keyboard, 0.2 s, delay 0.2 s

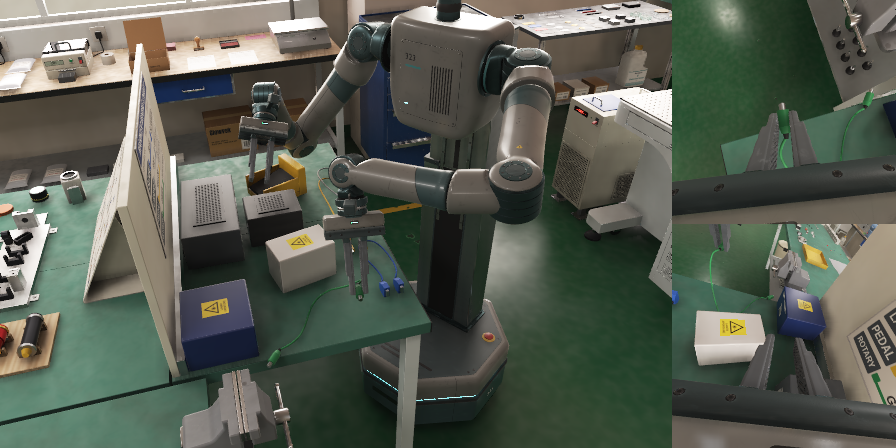R -231 716 1234, -5 54 -84, -96 -26 -11, 29. L 18 806 890, 5 90 -43, -99 0 -11, 16. Base. Camera 968, -2 58 82, 100 4 0

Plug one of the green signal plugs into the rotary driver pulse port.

L> x16
